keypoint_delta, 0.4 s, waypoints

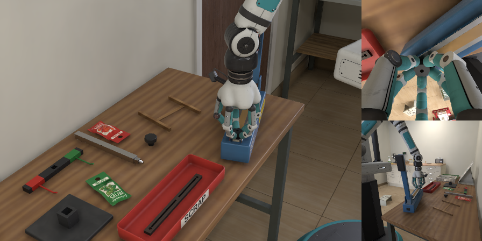R 130 644 940, 0 100 0, 95 0 -30, 23, tips 0 -19 145, 17 -6 145, 12 16 145, -11 16 145, -18 -6 145. Base. Camera 731, -1 54 84, 100 3 0

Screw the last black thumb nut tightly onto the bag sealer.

R500499500528501513471501488t500506497i491504495m494493496r505492495l508502496 B500500500
